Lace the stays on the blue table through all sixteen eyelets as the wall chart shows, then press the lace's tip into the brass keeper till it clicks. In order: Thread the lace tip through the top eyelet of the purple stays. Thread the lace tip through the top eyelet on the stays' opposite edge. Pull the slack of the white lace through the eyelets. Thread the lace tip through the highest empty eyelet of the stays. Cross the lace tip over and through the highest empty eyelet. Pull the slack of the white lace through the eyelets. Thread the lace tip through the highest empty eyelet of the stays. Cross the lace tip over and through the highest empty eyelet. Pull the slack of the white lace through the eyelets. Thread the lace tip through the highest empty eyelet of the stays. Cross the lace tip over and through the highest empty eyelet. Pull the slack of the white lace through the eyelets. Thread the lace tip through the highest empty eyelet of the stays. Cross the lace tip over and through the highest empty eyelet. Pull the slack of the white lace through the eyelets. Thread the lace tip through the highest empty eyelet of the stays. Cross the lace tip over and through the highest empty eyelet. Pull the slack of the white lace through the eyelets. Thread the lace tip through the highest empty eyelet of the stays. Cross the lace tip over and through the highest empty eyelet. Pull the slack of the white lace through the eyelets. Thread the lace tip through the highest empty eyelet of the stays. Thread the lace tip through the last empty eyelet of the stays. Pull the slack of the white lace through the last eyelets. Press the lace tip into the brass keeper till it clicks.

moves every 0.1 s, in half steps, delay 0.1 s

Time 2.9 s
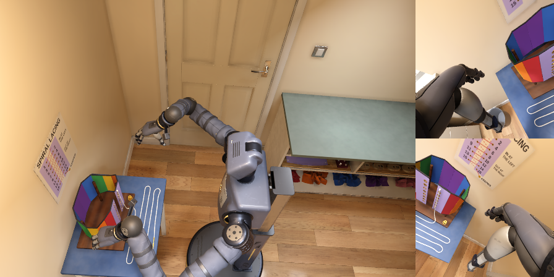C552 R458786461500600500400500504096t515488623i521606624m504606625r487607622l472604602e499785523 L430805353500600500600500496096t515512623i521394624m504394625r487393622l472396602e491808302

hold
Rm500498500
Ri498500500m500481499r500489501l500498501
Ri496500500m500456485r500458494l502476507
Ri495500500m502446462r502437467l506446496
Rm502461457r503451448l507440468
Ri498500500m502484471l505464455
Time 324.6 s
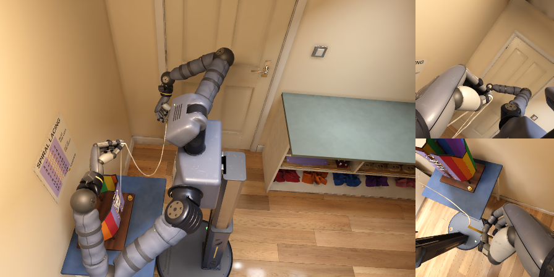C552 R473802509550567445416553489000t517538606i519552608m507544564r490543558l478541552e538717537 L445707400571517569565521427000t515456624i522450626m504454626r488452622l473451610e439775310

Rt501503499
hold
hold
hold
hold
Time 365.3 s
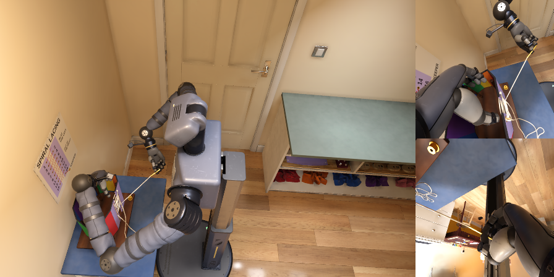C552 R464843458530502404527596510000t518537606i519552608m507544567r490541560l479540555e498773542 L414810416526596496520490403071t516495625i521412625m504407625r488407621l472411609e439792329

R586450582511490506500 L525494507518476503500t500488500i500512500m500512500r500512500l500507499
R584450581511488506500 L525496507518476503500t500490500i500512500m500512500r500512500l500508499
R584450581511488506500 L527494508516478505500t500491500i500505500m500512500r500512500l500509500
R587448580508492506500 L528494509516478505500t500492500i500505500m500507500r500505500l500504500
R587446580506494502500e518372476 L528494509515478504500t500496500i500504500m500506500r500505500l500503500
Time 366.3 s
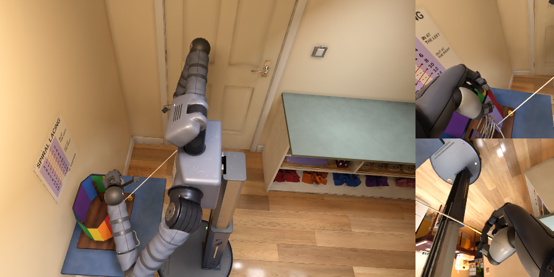C552 R511815500539515409521595525000t518537606i519552608m507544567r490541560l479540555e511707541 L428807422512593534558521422024t515472624i521434625m504432625r488432622l472430609e460805319

R586440579492502491500i501496498 L528496509516478505500t500501500
R587442577492502491500t500503499m500500499r500500499l500500499 L527502511515480504500
R585442576493502489500t500504499i501496497m500501499r500501498 L524512511513482503500
R582440577495502491500t500503499m500501498 L519530512509488502500
R582438577498502493500l500500499 L513548513504494501500
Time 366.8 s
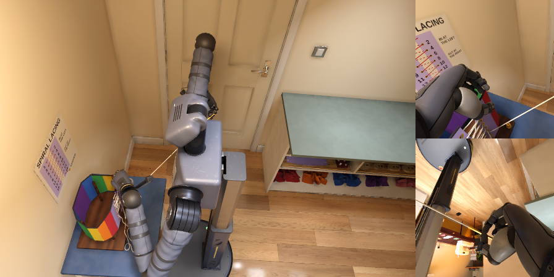C552 R533799521537506407529594518000t518537606i519552608m507544567r490542559l478540554e515698535 L435807425500588548571534438026t515474625i521433625m504432625r488432622l472430609e475813320

R581436575503498500500t500502499i500497498m500499500 L509560512502498501500
R579432574509494505500m500499501r500499501l501500501 L507566511
R579428571517490511500m500500502 L507568511
R580424570522486514500 L507570511
R577422570522484517500 L507568511
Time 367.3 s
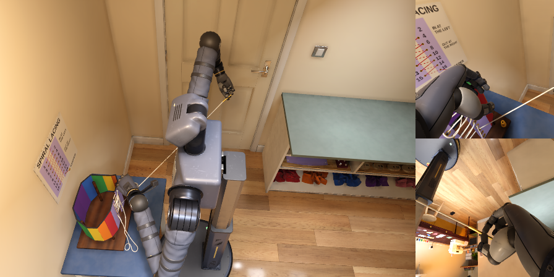C552 R555782541539512409527593524000t518537606i519552608m507544566r490541559l479540554e521692530 L437822428499587550572536441026t515474625i521433625m504432625r488432622l472430609e487816320

R577422570524486518500 L507568511
R577424570525486517500 L506568512
R576426569523486516500 L506568512
R552450548514490511500e529504489 L504546508
R521480519506496505500
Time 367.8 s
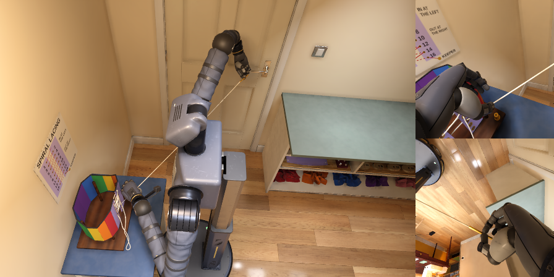C552 R576762560546538420508588546000t518537606i519552608m507544567r490541560l479540554e535688520 L439841431499587550572536441026t515474625i521433625m504432625r488432622l472430609e493818322

R500498503 L499502502
hold
hold
hold
L501498498
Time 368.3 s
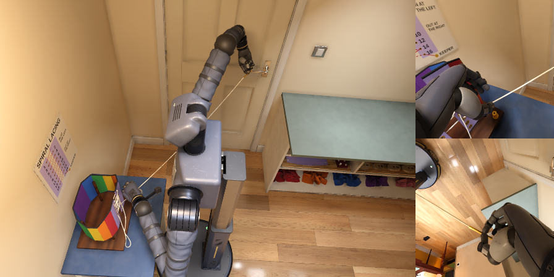C552 R578760562546541422506587549000t518537606i519552608m507544567r490541560l479540554e536688520 L439843432499587550572536441026t515474625i521433625m504432625r488432622l472430609e494818322

hold
hold
hold
hold
hold
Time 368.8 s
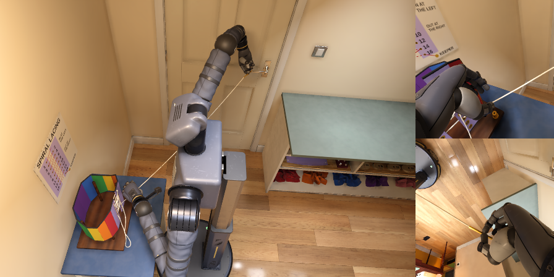C552 R578760562546541422506587549000t518537606i519552608m507544567r490541560l479540554e536688520 L439843431498587550572536441026t515474625i521433625m504432625r488432622l472430609e494818322

hold
hold
L499514507500498503500
L499528514
L501536518499500504500
L502536517499500504500
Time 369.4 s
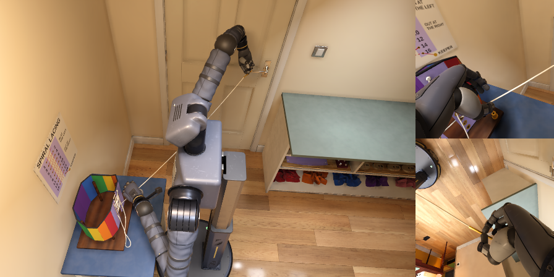C552 R578760562546541422506587549000t518537606i519552608m507544567r490541560l479540554e536688520 L439847433497586550572537441026t515474625i521433625m504432625r488432622l472430609e496819324

L501536516501498506500
L499532514
L500520510
L500508503499500502500
L500502500
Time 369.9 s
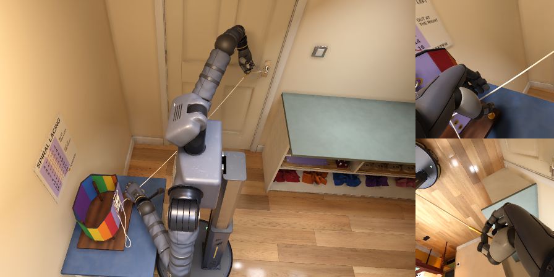C552 R578760562546541422506587549000t518537606i519552608m507544567r490541560l479540554e536688520 L439854437494586550571539442026t515474625i521433625m504432625r488432622l472430609e498821329

Lt500495500i500505500m500504500r500504500l500504500
Lt500494500m500505500r500505500l500505500
Li500506500m500505500r500505500l500505500
Lt500495500i500506500m500505500r500505500l500505500
Lt500495500i500506500m500505500r500505500l500505500
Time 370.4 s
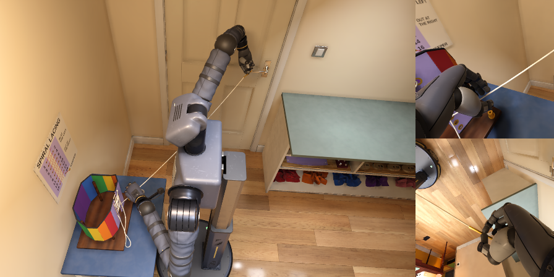C552 R578760562546541422506587549000t518537606i519552608m507544567r490541560l479540554e536688520 L439854437493587550571539441015t515468625i521439626m504438625r488437622l472436609e498821329

Lt500495500i500506500m500505500r500505500l500506500
Lt500495500i500506500m500505500r500505500l500506500
Lt500495500i500506500m500505500r500505500l500506500
Lt500495500i500506499m500506500r500505500l500506500
Lt500494500i500506499m500506500r500505500l501506500
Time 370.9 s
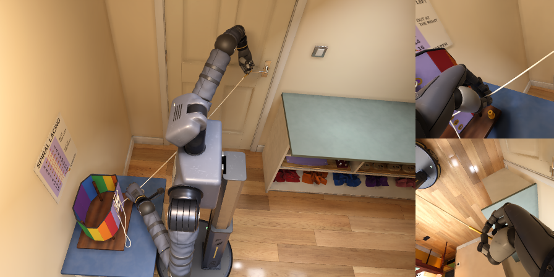C552 R578760562546541422506587549000t518537606i519552608m507544567r490541560l479540554e536688520 L439854437493587550571539441000t515461625i521448626m504446626r488445622l472445609e498821329

Lt500493499m500506499r500505500l501505500
Lt500493499m500505499r500505500
Lt500493498i500505499m500502499
Lt501488496i499507498m500502499
L500498500t501484494i499510496m500503498
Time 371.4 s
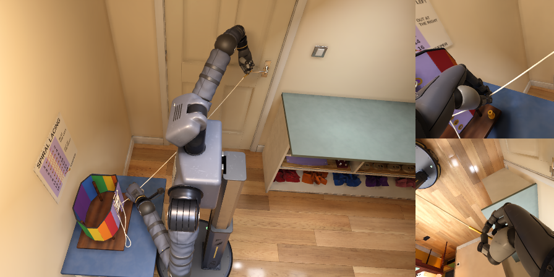C552 R578760562546541422506587549000t518537606i519552608m507544567r490541560l479540554e536688520 L439854437493587550571539441000t515460626i521449626m504451626r488452622l473451610e498821329

R472526494495496514500 L501470496506502492500
R434564487488492531500 L505430491510508480500
R411586481483492542500 L505408486512512474500
R405590479482492547500e527540518 L508402486515512471500
R405592479482492547500 L509402489515512471500
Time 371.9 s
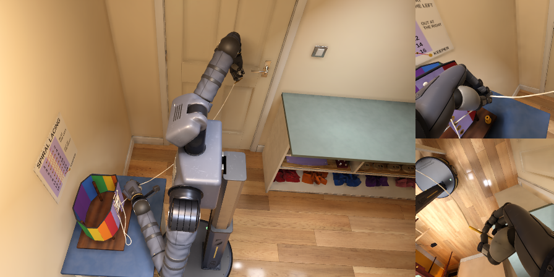C552 R564773559540544420483590541000t518537606i519552608m507544567r490541560l479540554e540691521 L440840435508583556573533440000t515460625i522450625m503452625r488453622l473451610e491818323

R406592480482492547500 L509402489515512471500
R406592480482490547500 L509402489515512471500
R408592479484492546500e546588523 L508402486515512471500
R406588478486492545500e551600516 L505398484514512473500
R404582474485490542500r500500501e542606515 L506394479514512475500
